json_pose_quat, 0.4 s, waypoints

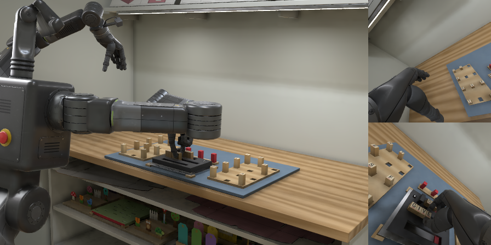R 472 -296 61, 1 -1 -100, 97 -25 1, 6, tips 15 32 124, 16 60 126, 7 45 63, -10 43 56, -22 42 51. L 514 17 345, 0 0 -100, -100 0 0, 96, tips 15 12 123, 21 -106 124, 4 -106 125, -13 -107 122, -28 -104 102. Base. Camera -835 -1013 466, 87 46 -19, 47 -88 2
{"right": {"position": [0.472, -0.296, 0.061], "rotation": [0.008, 0.792, 0.610, 0.001], "gripper": 0.006, "thumb": [0.015, 0.032, 0.124], "index": [0.016, 0.060, 0.126], "middle": [0.007, 0.045, 0.063], "ring": [-0.010, 0.043, 0.056], "little": [-0.022, 0.042, 0.051]}, "left": {"position": [0.514, 0.017, 0.345], "rotation": [0.001, 0.707, -0.707, -0.001], "gripper": 0.096, "thumb": [0.015, 0.012, 0.123], "index": [0.021, -0.106, 0.124], "middle": [0.004, -0.106, 0.125], "ring": [-0.013, -0.107, 0.122], "little": [-0.028, -0.104, 0.102]}, "base": [0.000, 0.000, 0.000]}

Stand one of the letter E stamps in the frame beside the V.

{"right": {"position": [0.471, -0.295, 0.067], "gripper": 0.014, "thumb": [0.015, 0.026, 0.124], "index": [0.015, 0.068, 0.126], "middle": [0.007, 0.045, 0.065], "ring": [-0.010, 0.042, 0.058], "little": [-0.022, 0.041, 0.052]}, "left": {"rotation": [0.000, 0.707, -0.707, -0.001]}}
